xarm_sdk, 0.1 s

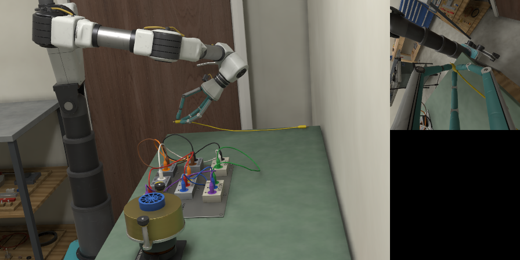R 408 1 66, -77 3 -64, 64 -3 -77, 11, tips 0 -15 200, 9 4 198, -9 4 198. Base. Camera 517 -1955 664, -3 95 -31, 99 0 -11
arm.set_servo_cartesian([408.3, 1.3, 66.1, -129.9, 0.2, 87.6])
arm.set_gripper_position(52)
arm.move_thumb(0.0, -15.2, 199.6)
arm.move_index(9.2, 3.9, 198.1)
arm.move_middle(-9.3, 3.7, 198.4)
base.move(0.0, 0.0, 0.0)

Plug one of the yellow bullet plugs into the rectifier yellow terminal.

arm.set_servo_cartesian([408.5, -48.3, 122.1, -129.8, 0.1, 91.1])
arm.set_gripper_position(0)
arm.move_index(0.1, 3.3, 195.4)
arm.move_middle(-0.1, 1.8, 195.3)
base.move(0.1, -0.1, 0.0)
